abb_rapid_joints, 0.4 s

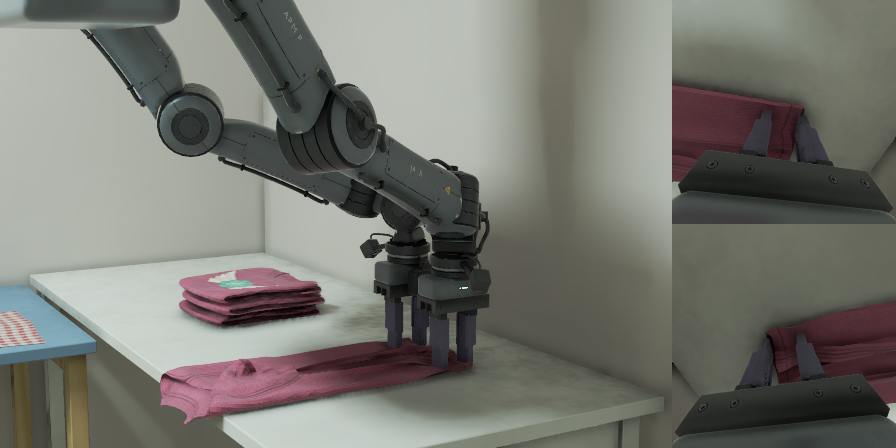R joints 30 -5 -27 43 -27 -70 -39, 520 -48 17, 0 0 -100, -100 -1 0, 33. L joints 28 -2 -25 47 -31 -71 -37, 519 73 17, 0 0 -100, 100 0 0, 34. Torso joints 581. Base. Camera -343 -1275 437, 47 87 -15, 88 -48 0
T_ROB_R: MoveAbsJ [29.9,-5.1,-26.5,43.3,-27.2,-70.3,-38.9], vmax, fine, tool0;
T_ROB_R: g_MoveTo 33.5;
T_ROB_L: MoveAbsJ [28.4,-2.4,-25.2,46.6,-30.8,-71.0,-36.9], vmax, fine, tool0;
T_ROB_L: g_MoveTo 34.4;
Set_torso [581.2];
Set_base [0.0,0.0,0.0];

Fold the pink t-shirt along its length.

T_ROB_R: MoveAbsJ [29.8,-5.0,-26.7,43.1,-27.1,-69.9,-38.9], vmax, fine, tool0;
T_ROB_R: g_MoveTo 30.5;
T_ROB_L: MoveAbsJ [28.4,-2.4,-25.2,46.1,-30.8,-70.6,-37.0], vmax, fine, tool0;
T_ROB_L: g_MoveTo 31.4;
Set_base [0.1,0.0,0.0];
